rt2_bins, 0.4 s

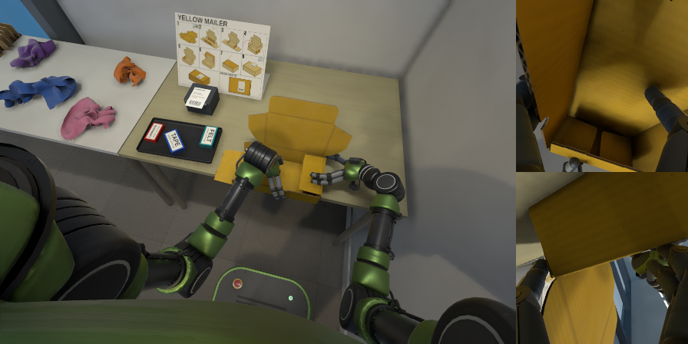R 563 -100 79, 12 92 -39, -94 22 25, 117, tips 0 -71 146, 12 67 145, -12 59 147. L 490 31 30, -9 -35 -93, 95 24 -18, 100, tips 0 59 145, 12 -58 146, -12 -58 146. Base. Camera 94 15 806, 47 12 -87, 24 -97 0

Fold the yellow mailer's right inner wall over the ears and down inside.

0 129 123 130 88 124 88 53 128 127 128 128 120 128 128 116 128 128 128 128 128 128 128 59 128 128 128 128 128 128 128 128 128 128 128 128
